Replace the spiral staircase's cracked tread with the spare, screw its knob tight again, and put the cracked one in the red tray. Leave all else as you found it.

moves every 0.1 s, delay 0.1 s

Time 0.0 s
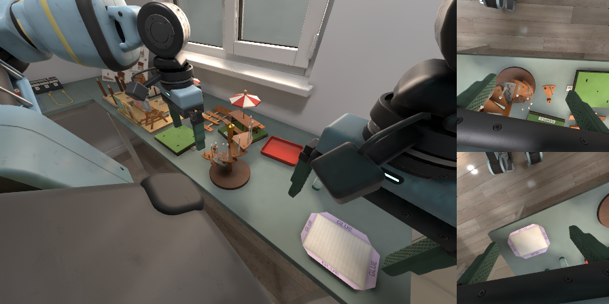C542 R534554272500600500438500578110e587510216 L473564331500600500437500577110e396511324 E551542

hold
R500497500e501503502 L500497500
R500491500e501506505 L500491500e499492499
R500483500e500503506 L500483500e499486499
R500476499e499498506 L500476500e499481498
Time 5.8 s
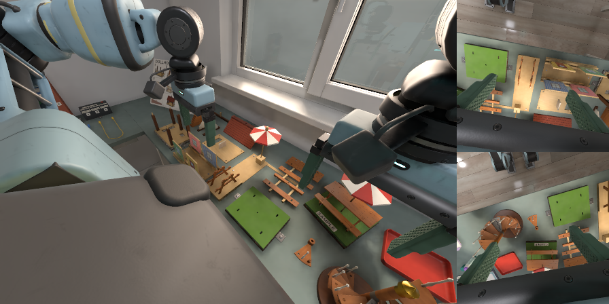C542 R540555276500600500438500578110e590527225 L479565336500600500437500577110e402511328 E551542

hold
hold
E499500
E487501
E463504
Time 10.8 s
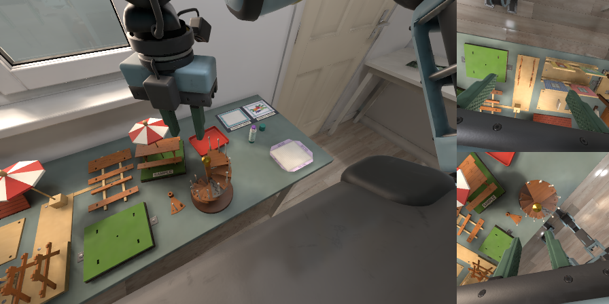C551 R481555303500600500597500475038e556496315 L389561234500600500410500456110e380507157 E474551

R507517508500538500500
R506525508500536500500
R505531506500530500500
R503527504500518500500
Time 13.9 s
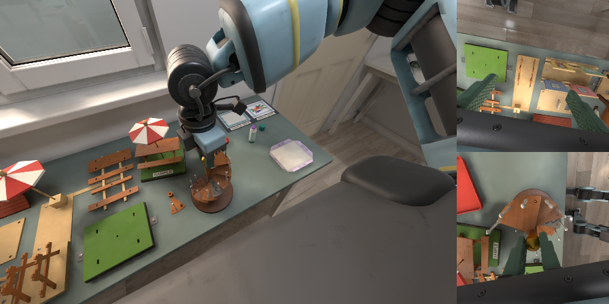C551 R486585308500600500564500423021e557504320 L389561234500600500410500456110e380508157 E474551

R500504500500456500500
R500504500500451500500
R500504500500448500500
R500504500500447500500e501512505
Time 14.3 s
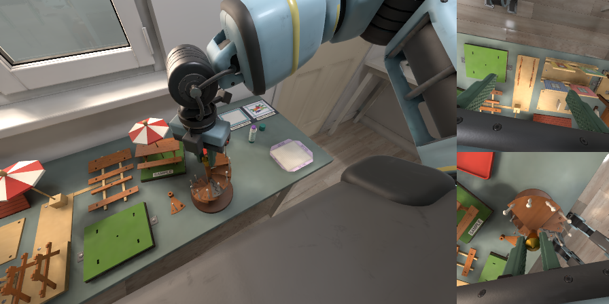C551 R486585308500600500596500473021e558508322 L389561234500600500410500456110e380508157 E474551

R500504500500447500500e501510504
R500504500500447500500e501510504
R500504500500447500500e501511504
R500504500500447500500e501511504
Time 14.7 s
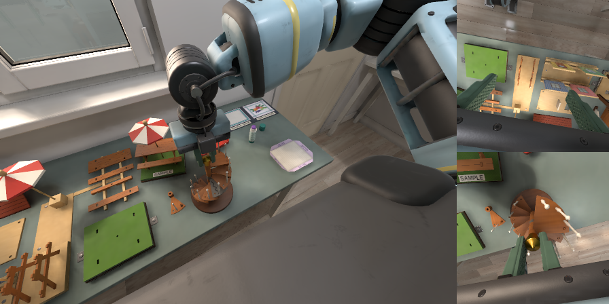C551 R485585308500600500587500549021e558512324 L389561234500600500410500456110e380508157 E474551

R500504500500447500500e501511504
R500504500500449500500e500509503
R500504500500462500500
R500504500500475500500
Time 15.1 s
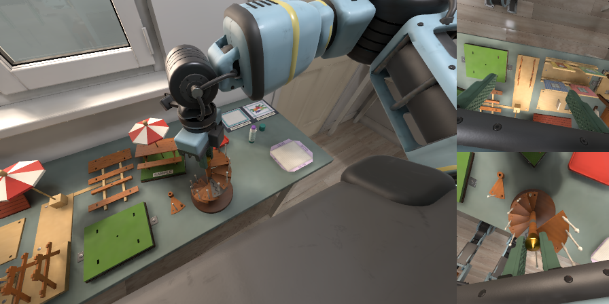C551 R485585308500600500528500596021e559515325 L389561234500600500410500456110e380508157 E474551

R500504500500481500500
R500504500500482500500
R500504500500482500500
R500504500500480500500
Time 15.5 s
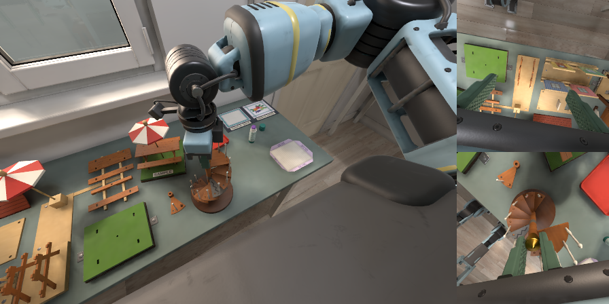C551 R485585308500600500496500600021e559517325 L389561234500600500410500456110e380507157 E474551

R500504500500468500500
R500504500500454500500e500507502
R500504500500448500500e500507502
R500504501500448500500e500508502
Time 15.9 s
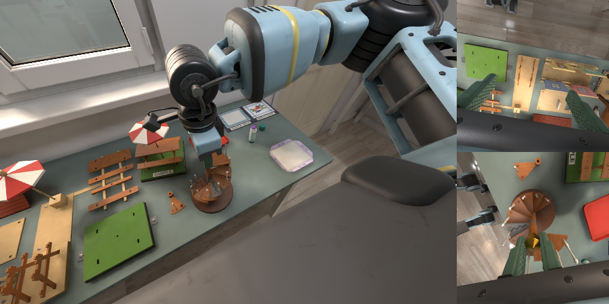C551 R485585308500600500451500587021e559519326 L389561234500600500410500456110e380508157 E474551

R500504501500447500500e499509502
R500504501500447500500e500508502
R500504501500447500500e501508502
R500504501500449500500e501508502
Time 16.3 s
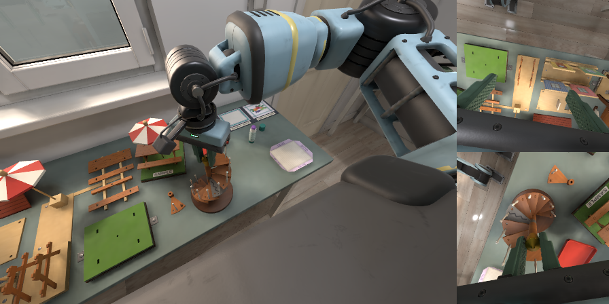C551 R485585308500600500404500528021e559522327 L389562234500600500410500456110e380508157 E474551

R500504501500462500500
R500504501500475500500
R500504501500481500500
R500504501500482500500
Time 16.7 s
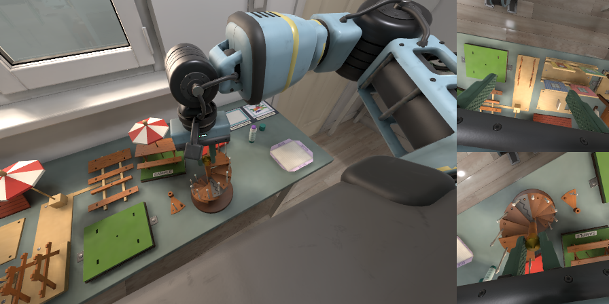C551 R486584308500600500404500471021e560524327 L389561234500600500410500456110e380507157 E474551

R500504501500482500500
R500504501500480500500
R500504501500468500500e501504501
R500504501500455500500e501504501
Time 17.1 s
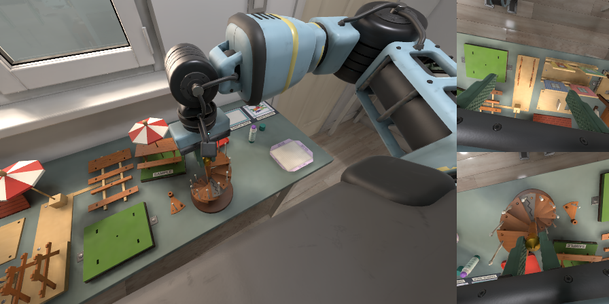C551 R486584308500600500416500446021e560525327 L389561233500600500410500456110e380507157 E474551

R500504501500449500500e500506501
R500504500500449500500e500505501
R500504500500458500500
R500504500500469500510
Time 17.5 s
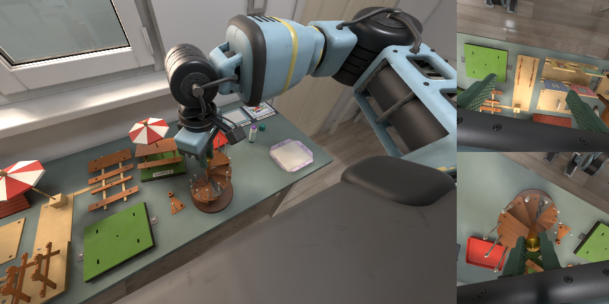C551 R486585308500600500471500404021e560527328 L389561234500600500410500456110e380507157 E474551

R500504500500483500509
hold
hold
R500499500500501500500
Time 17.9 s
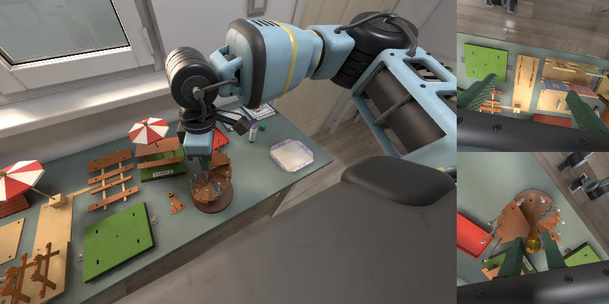C551 R486585308500600500500500400030e560528328 L389561233500600500410500456110e380507157 E474551

R500497500500508500500
R500496500500518500500
R500497500500534500500
R500499500500548500500e501493499
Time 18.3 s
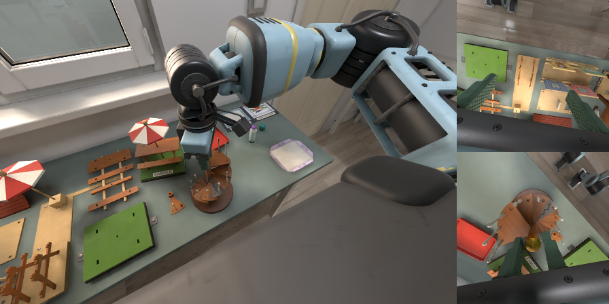C551 R486584308500600500486500401030e560527328 L389561233500600500410500456110e380507157 E474551

R500500500500554500500
R499500500500556500500
R499501500500556500500e499493498
R500501500500556500500
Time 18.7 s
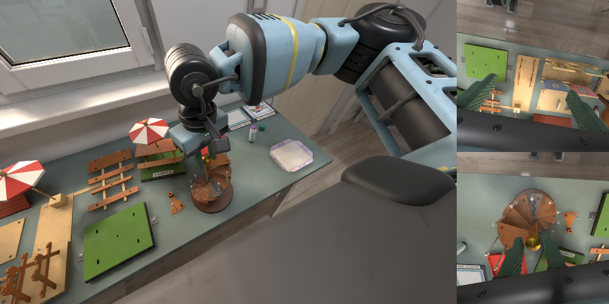C551 R485584308500600500422500438030e559525327 L389561234500600500410500456110e380507157 E474551

R501500500500556500500
R500499500500555500500
R500500500500556500500e499492498
R500500500500556500500
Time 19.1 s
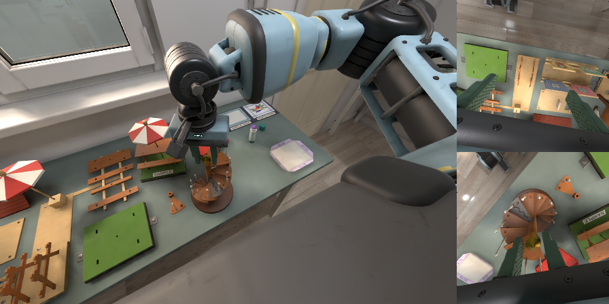C551 R486584308500600500401500516030e560522327 L389561233500600500410500456110e380507157 E474551

R500500500500555501500e500490497
R500501500500555500500
R500500500500556500500
R500500500500556500500
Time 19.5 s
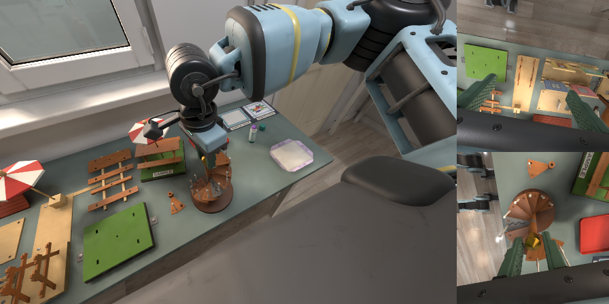C551 R486584308500600500445500584030e559518326 L389561233500600500410500456110e380507157 E474551

R500500500500555500500e499490497
R500500500500555500500
R500500500500556500500
R500500500500556500500e499489496
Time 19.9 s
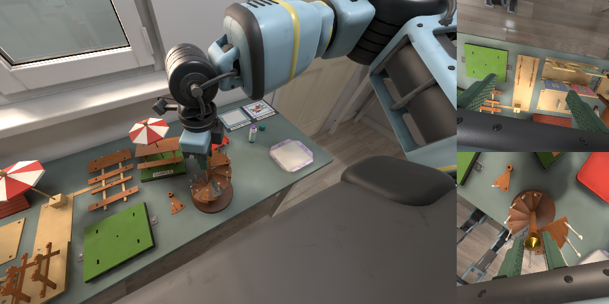C551 R485584308500600500525500597030e559515325 L389561234500600500410500456110e380507157 E474551

R500500500500555500500
R500500500500555500500
R500500500500556500500e498488495
R500500500500556500500
